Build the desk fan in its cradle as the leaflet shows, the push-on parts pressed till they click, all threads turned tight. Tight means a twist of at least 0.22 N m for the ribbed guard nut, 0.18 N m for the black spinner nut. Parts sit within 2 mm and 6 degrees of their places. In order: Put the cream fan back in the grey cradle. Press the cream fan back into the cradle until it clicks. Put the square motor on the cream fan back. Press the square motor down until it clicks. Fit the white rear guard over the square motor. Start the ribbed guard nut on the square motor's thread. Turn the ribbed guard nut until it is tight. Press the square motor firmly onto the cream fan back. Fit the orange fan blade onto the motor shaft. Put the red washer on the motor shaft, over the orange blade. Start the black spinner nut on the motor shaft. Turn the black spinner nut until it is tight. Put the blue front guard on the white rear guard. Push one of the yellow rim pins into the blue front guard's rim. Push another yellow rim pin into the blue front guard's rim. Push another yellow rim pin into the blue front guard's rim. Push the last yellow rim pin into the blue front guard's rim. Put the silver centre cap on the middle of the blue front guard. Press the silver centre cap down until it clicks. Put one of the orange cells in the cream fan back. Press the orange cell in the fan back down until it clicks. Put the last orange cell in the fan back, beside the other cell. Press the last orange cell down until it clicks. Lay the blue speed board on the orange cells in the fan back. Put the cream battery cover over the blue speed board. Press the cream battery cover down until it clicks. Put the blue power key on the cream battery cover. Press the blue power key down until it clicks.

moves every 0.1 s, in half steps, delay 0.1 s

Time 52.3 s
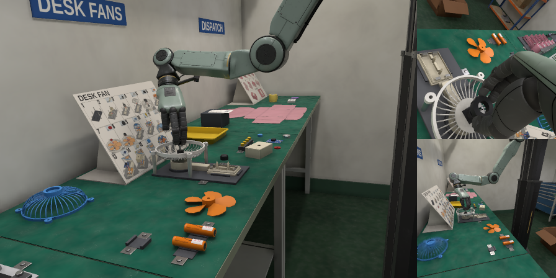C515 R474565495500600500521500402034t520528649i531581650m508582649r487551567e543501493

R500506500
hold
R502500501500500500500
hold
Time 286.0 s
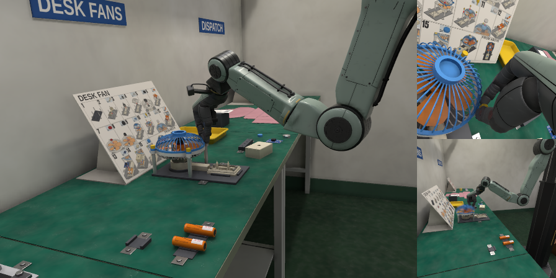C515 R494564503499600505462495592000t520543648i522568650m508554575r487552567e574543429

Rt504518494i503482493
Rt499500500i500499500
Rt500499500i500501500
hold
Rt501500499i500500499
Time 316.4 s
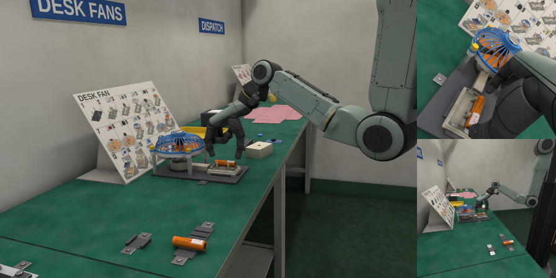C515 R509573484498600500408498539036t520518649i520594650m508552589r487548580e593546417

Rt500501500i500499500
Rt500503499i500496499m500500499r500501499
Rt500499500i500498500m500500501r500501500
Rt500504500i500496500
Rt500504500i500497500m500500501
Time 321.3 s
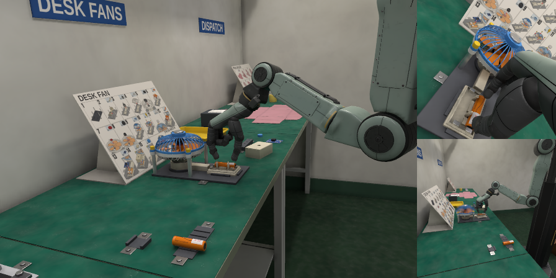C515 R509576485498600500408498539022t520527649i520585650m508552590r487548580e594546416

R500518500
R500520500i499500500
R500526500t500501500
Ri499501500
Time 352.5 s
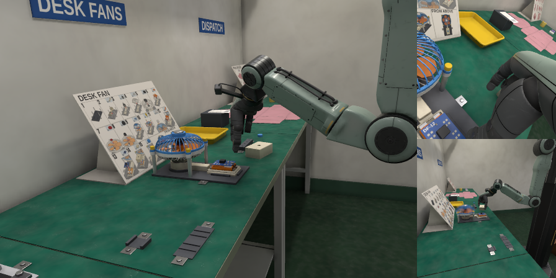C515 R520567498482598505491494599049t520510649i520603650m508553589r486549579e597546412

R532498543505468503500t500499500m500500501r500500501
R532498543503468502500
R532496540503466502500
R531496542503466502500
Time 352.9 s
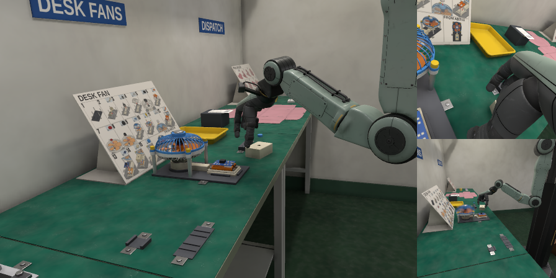C515 R527566507479598502465491593049t520509649i520603650m508552589r486549580e596546412

R532496543505468503500
R532496543505468503500
R531498542503466502500
R531498542503466502500
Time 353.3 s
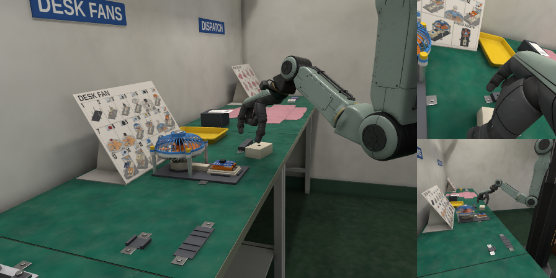C515 R534566516477597499443487581049t520509649i520603650m508552589r486549580e593546419

R531500542502466504500
R531504542501468503500
R526514534502474501500
R517530522502484501500
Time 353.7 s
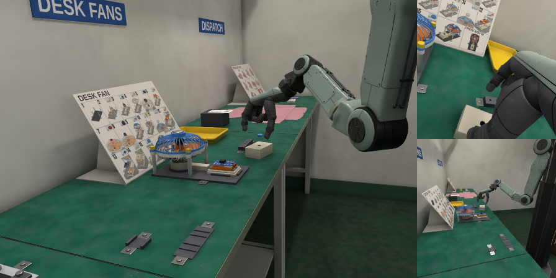C515 R540567525475597495425484565049t520509649i520603650m508552589r486549580e592545432

R508530510500492500500
R503516502
R500504500500500500500
hold
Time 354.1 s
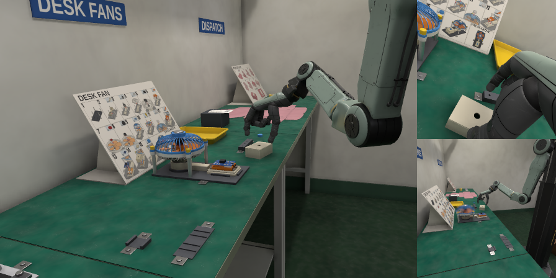C515 R541571526475597494423484562049t520509649i520603650m508552589r486549580e593545433

hold
R500518500
R501536498
R501540498
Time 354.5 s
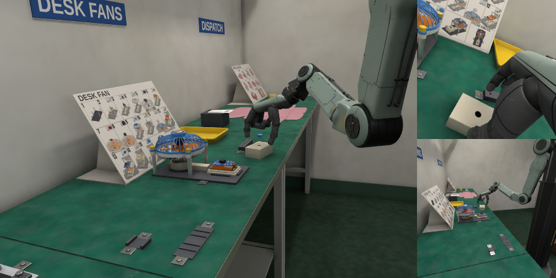C515 R541575526475597494423484562049t520509649i520603650m508552590r486549580e593545432

R500536500
R500530500
R500522500
R500512500
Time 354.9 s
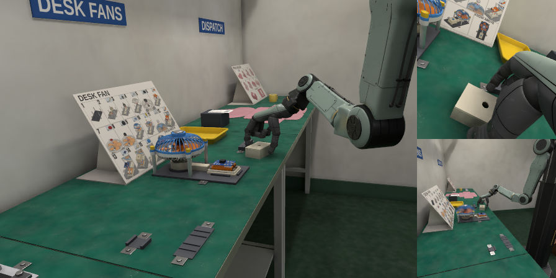C515 R541582526475597494423484562049t520509649i520603650m508552590r486549580e593545431

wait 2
Rt500502500i500497500
Rt500505500i500494500
hold
Rt499505500i499495500
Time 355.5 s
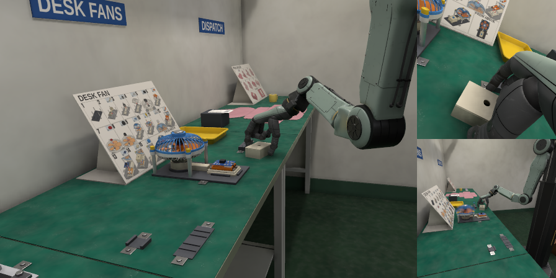C515 R541582526475597494423484562043t520513649i520598650m508552590r486549580e593545430

Rt499504500i499495500
Rt500504500i500495500
Rt500504500i500495500
Rt500504500i500495500
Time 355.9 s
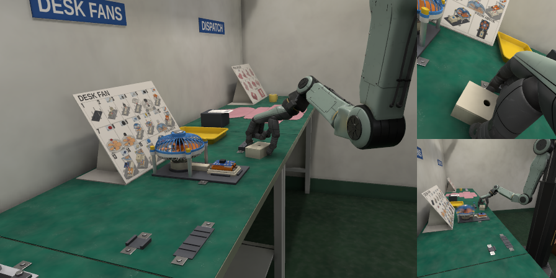C515 R541582526475597494423484562036t519517649i519593650m508552589r486549580e593545430

Rt500502500i500498500
Rt501508499i501492499m500500497r500500498
Rt501514498i502487498m500499496r500500496
Rt501515498i502485498
Rt501516498i502484498m500500496r500500497
Rm500500496r500500497
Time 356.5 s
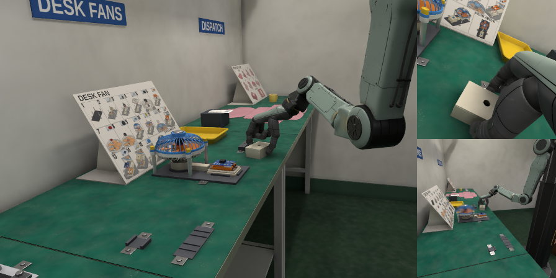C515 R541582526475597494423484562034t519519649i519591650m508552586r486549576e593545430

Rm500500496r500500497
Rm500500496r500501497
Rm500500496r500501497
R500496500
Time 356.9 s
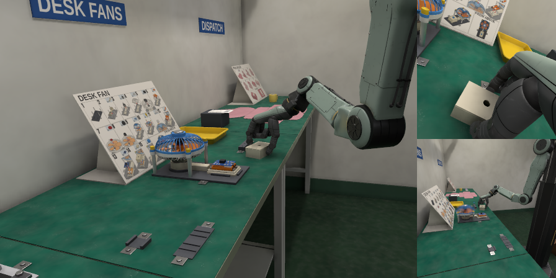C515 R541582526475597494423484562034t519519649i519591650m508552580r486549572e593545430

R500484500m500501497r500501497
R499470497500502500500
R490462485500512500500
R480464471500522500500m500501499r500501498
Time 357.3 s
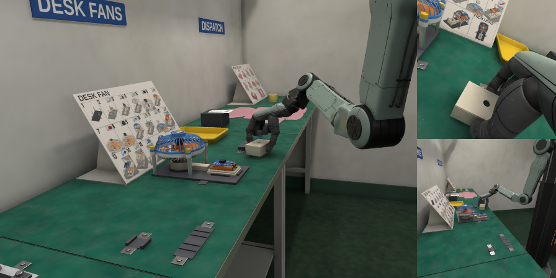C515 R541578526475597495424484564034t519519649i519591650m508553577r486550569e593545429

R473474460500528500500
R469484455500532500500
R469490455500536500500
R468490457500536500500
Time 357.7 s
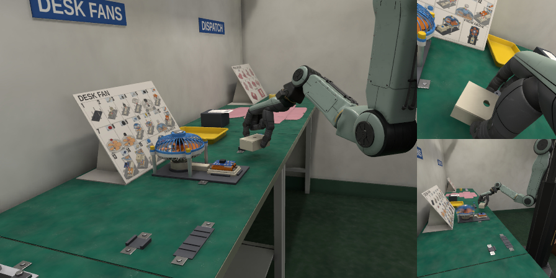C515 R534572516475597501444485581035t519519649i519591650m508554576r486551567e595546415

R469490455500534500500
R469490455500534500500
R469490455500534500500
R469490455500534500500
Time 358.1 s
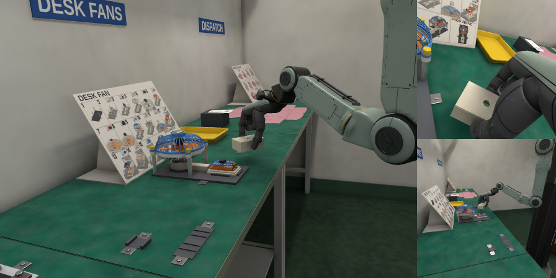C515 R527570507477597508467485593035t519519649i519591650m508554576r486551567e599546407

R468492457499534502500
R468490457499536502500
R468490457500536500500
R468490457500534500500
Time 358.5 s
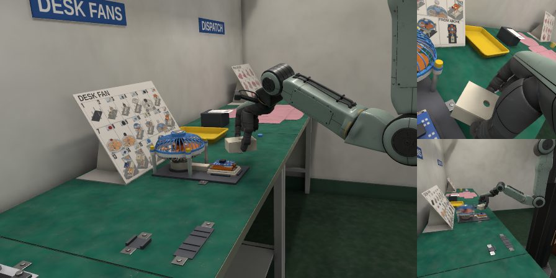C515 R521568498479597513491484598035t519519649i519591650m508554576r486551567e602546408

R468490457498534499500
R467490459498536499500
R467492459498536499500
R468496457497534501500
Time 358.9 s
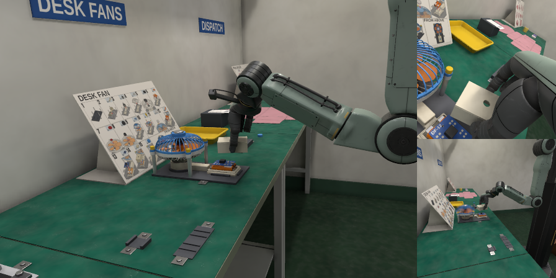C515 R514566489483596520517483597035t519519649i519591650m508554576r486551567e595546414

R470514461497530501500
R477534469497524498500
R487544483497514498500
R496544495
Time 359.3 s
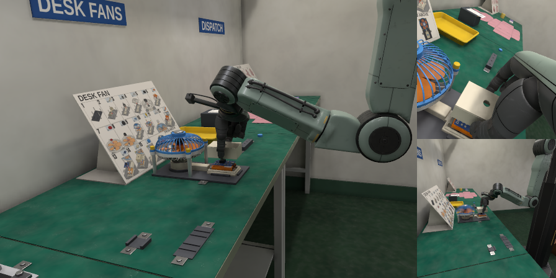C515 R509570481487597523537484591035t519519649i519591650m508554576r486551567e587546416

R500528500
R502508501
hold
hold
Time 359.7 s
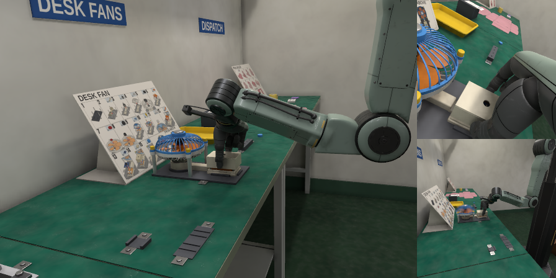C515 R508575481487597522538484591035t519519649i519591650m508554576r486551567e588546416

R499506502
R499512502499502502500
R500514500
R498512499
